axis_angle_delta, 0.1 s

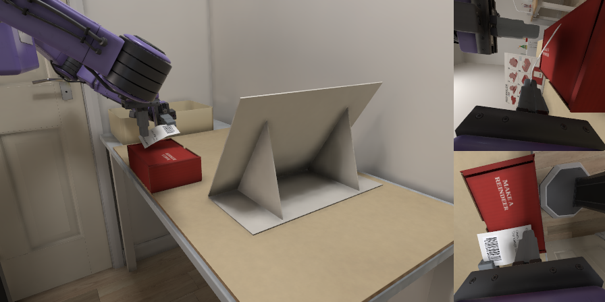R 364 37 900, 0 0 -100, -100 -9 0, 0. L 458 92 900, 4 -100 -8, 8 9 -99, 0. Base. Camera 219 -818 1112, 41 86 -31, 90 -44 -2

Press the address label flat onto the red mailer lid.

right position: 0.0 0.0 0.0; rotation: -0.87 -0.50 -0.01 0.3
left position: -0.3 -1.7 -2.1; rotation: -0.50 -0.38 0.77 3.2; gripper: 0.2
base: 0.0 0.0 0.0
